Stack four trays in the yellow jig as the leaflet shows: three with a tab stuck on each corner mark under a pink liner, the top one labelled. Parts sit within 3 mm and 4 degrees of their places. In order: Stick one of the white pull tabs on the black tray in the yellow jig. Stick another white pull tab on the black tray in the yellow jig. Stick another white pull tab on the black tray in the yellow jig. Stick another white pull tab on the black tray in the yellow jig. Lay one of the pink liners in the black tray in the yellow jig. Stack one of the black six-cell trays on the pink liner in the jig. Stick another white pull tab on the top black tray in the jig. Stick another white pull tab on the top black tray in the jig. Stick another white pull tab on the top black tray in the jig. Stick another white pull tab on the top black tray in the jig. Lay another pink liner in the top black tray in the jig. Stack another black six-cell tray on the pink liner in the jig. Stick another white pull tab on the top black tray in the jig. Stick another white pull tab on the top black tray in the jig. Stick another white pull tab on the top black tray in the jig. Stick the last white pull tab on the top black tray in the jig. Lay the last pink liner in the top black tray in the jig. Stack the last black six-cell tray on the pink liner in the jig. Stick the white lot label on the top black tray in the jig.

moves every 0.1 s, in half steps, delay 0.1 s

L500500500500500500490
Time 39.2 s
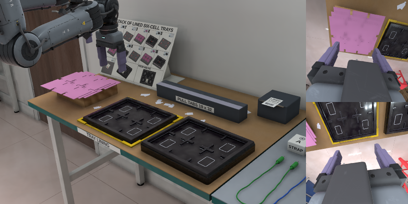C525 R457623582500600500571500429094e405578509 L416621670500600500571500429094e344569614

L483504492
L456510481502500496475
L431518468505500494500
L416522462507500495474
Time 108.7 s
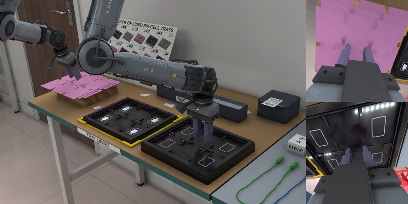C525 R535673530500600501569501428033e458588511 L404661665523594525573500432038e367575574

R570498417
R563498423
R549498441
R530500463
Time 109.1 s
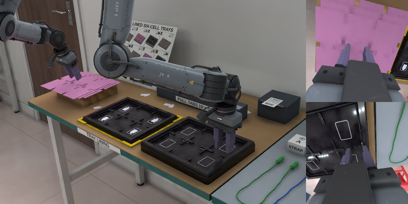C525 R548672514500600500569501428033e470592512 L404661665523594525573500432038e367575574

R514500483
hold
hold
hold
L500518500
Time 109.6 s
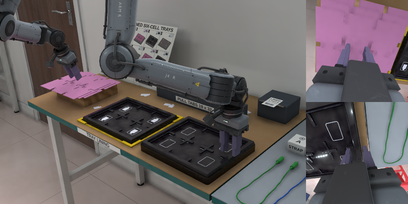C525 R550673512500600500569500428033e472592512 L404661665523594525573500432038e367575574

L500532500
L502530500
L500520500
L500512500
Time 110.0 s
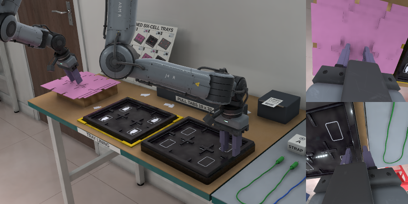C525 R550672512500600500569500428033e472592512 L404667665523594525573500432038e368577576

L500508500
hold
hold
L500502500500500500497
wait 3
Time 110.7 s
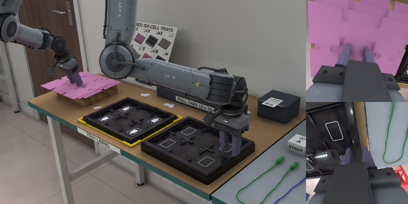C525 R550673512500600500569500428033e472592512 L404668665523594525573500432038e368577576

hold
L502502500500500500497
hold
L500502500500500498497
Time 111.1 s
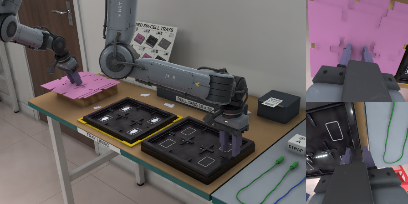C525 R550673512500600500569500428033e472592512 L404668665523594525573500432032e368577576

hold
L500502500500500500497
hold
L502502500500500500497
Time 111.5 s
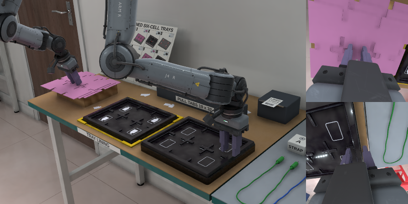C525 R550673512500600500569500428033e472592512 L404668665523594525573500432026e368577576

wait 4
L500496498
L500492498
L500486500
L502482498
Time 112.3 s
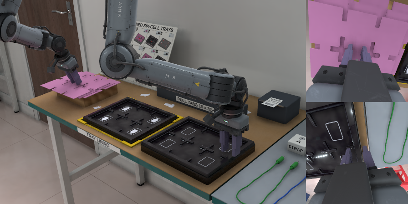C525 R550672512500600500569500428033e472592512 L404667665524594525573500432026e367576576

L518480484
L536480466e497480473
L554486450e485470472
L561490440500502500500e476468477
